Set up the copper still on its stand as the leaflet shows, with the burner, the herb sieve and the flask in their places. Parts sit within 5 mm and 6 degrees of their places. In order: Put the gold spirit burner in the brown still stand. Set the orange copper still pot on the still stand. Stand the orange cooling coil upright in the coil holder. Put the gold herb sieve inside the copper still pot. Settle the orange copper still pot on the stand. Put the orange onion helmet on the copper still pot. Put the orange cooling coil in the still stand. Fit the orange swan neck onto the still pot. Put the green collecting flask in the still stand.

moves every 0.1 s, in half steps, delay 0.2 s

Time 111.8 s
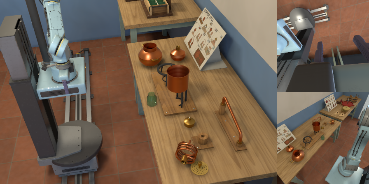C538 R402716540500600500515500401072e383631612

hold
B500497500
B500488500
B500476500
B500465500
B500455500
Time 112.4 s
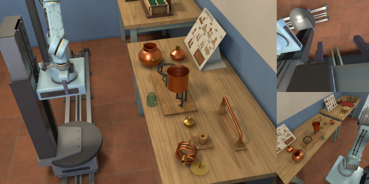C538 R403716535500600499515499401072e384631607

B500447500
B500442500
B500439500
B500436500
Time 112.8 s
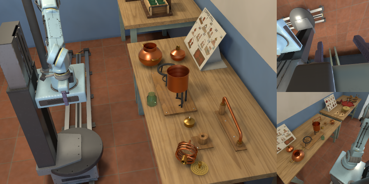C538 R406716513500600500515500401072e387631585

B500437500
B500442500
B500449500
B500456500
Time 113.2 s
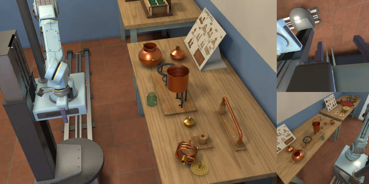C538 R411716486500600500515500401072e392631558

B500465500
B500475500
B500487500
hold
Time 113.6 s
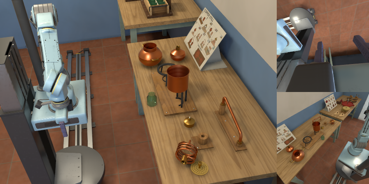C538 R413716470500600500515500401072e394631542

hold
hold
hold
hold
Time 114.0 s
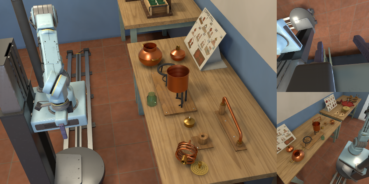C538 R413716470500600500515500401072e394631542

R519508510
R541518523500500500497
R562528537
R574534545500500500495
R582538548
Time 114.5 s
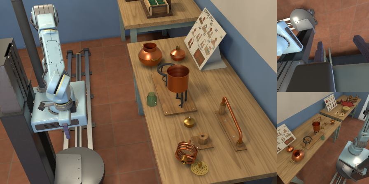C538 R419719473500600500515500401069e396631543

R585538549
R585538549
R586540553500500500495
R585538551
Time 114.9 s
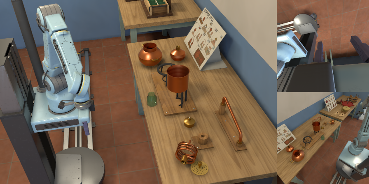C538 R437727483500600500515500401066e403633543

R584536547
R585538549
R585538549500500500496
R584538550
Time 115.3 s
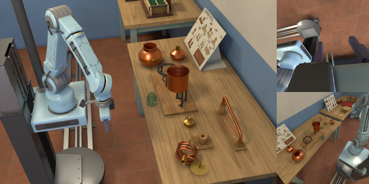C538 R456735494500600500515500401061e414636543

R586540550499500498497
R586538550
R584536550
R585538549
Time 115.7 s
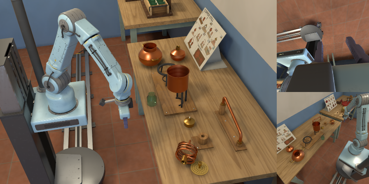C538 R474744505500600499515499401054e427641545

R584538547500500500495
R585538549
R586540550
R585540551
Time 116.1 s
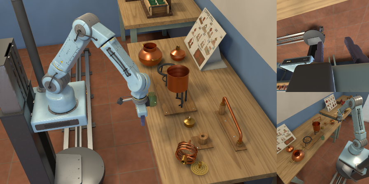C538 R493752516500600499515499401049e440650548

R584538550502500499496
R585538549
R585538549499500498497
R585538549
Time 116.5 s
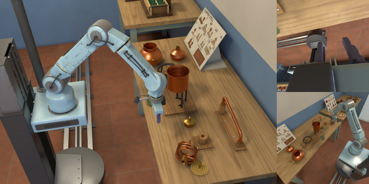C538 R512761527500600500515500401045e454661552

R585540549
R585540549
R585538549502500499496
R581536547
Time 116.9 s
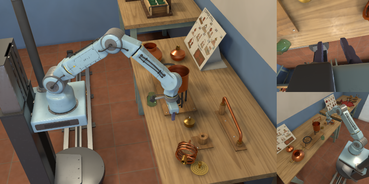C538 R530769538500600499516499401042e466676558

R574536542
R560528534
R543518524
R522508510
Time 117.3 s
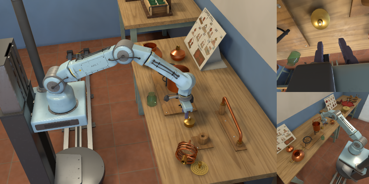C538 R547777548500600500516500401038e475694561

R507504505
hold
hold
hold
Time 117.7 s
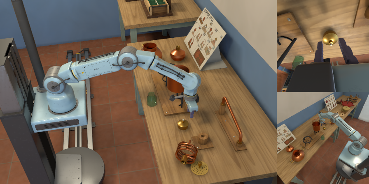C538 R551779550500600500516500401038e476698562

R484498493
R464500486
R445498478
R440504475
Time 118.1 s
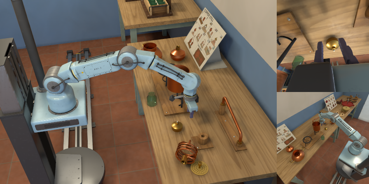C538 R549779549501600500516500401038e474693561

R451516479
R467532486
R486542493
R496540495
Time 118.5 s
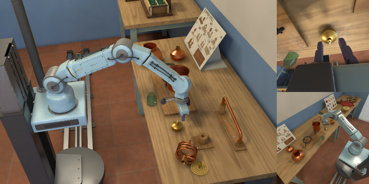C538 R538781544501600500516500401038e471686559

R500532494
R500522494
R500510494
hold
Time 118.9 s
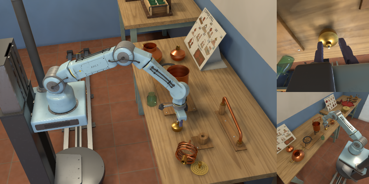C538 R537789543500600500516500401038e473690558

hold
R500500500500500500470
hold
hold
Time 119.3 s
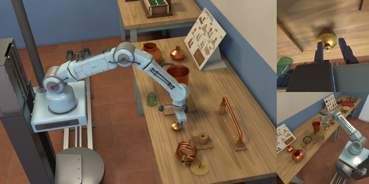C538 R537790543501600500516500401038e473690558

hold
hold
hold
hold
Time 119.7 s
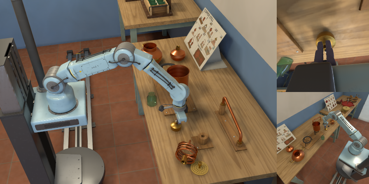C538 R537790543501600500516500401006e473690558

hold
R500500500500500500531
hold
hold
hold
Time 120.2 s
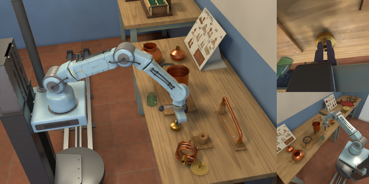C538 R537790543501600500516500401020e473690558

hold
hold
R497498503
R487496506
R481498505
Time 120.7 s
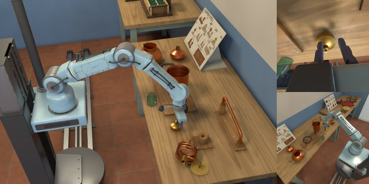C538 R537790543501600500516500401037e473690558

R482502500
R488502495
R493500495
R499500498498500501500
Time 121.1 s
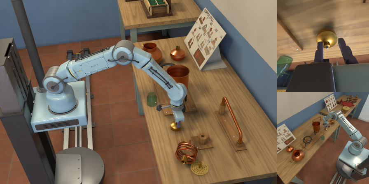C538 R533790543501600500516500401037e471687558

hold
R500500500500500500471
hold
R500500500
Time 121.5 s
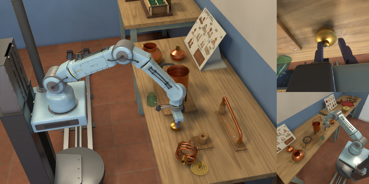C538 R533789543500600499516499401037e471687558

hold
hold
hold
hold
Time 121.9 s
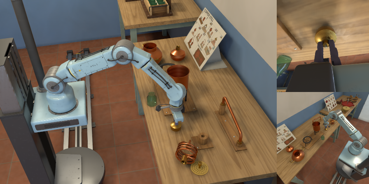C538 R533789543500600500515499401015e471687558

hold
R498478501
R497452505
R484432521e474446525
R468424540
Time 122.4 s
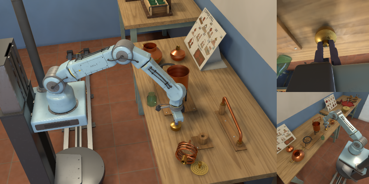C538 R533787543500600500515500401015e470683559

R455426556
R449432561
R444434568
R446436569
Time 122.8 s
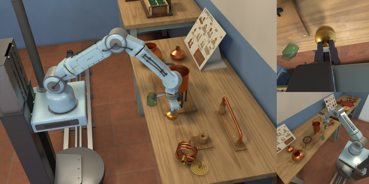C538 R525771552501600500515499401015e460668567

R450438574
R453444581
R460452586
R466460591
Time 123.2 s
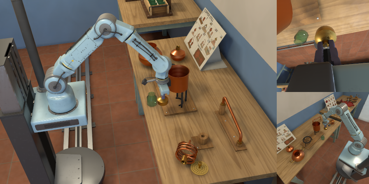C538 R514758568501600500515499401015e448655576

R474470597
R481480602
R491490607
R499498608
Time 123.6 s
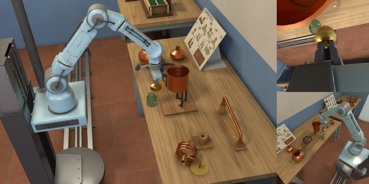C538 R507750588500600500515500401015e441650586

R509504607
R518508602
R526510603
R535514598
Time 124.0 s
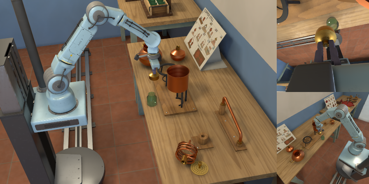C538 R508750611500600499515499401015e442655597

R546518592
R555520590
R558522587
R559526583
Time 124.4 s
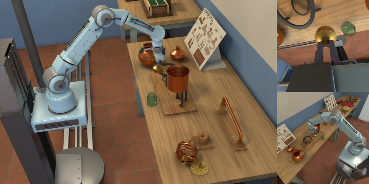C538 R516753632500600499516499401015e449668608

R552546571
R541568555
R523586530
R508588506
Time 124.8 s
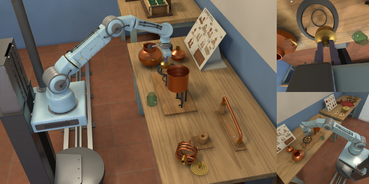C538 R528761649500600499516499401015e458689617

R502576499
R500554497500500500500
R500526497
R500506497
